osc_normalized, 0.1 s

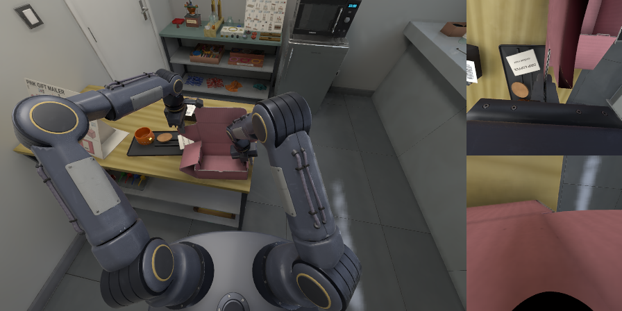R 494 -68 30, 0 -23 -97, -2 -97 23, 26. L 561 214 182, 4 4 -100, -100 6 -4, 2. Base. Head 0 54. Camera 46 0 717, 58 0 -81, 0 -100 0

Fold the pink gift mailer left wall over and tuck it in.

[0.000, 0.000, 0.000, 0.000, 0.000, 0.000, 0.58, -0.005, 0.003, -0.007, 0.000, 0.000, 0.000, 1.00, 0.000, 0.000, 0.000, 0.000, 0.000]
